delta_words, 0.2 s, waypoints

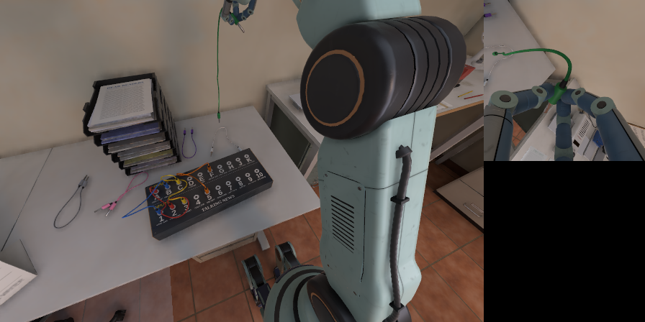R -14 107 636, -12 70 70, 71 -43 55, 6, tips 0 -22 146, 4 1 146, -6 2 148. Base. Camera 1394, 0 79 62, 100 0 0

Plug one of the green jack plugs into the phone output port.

R right 0 open 9t500517492i479488484m524487482 B500500500
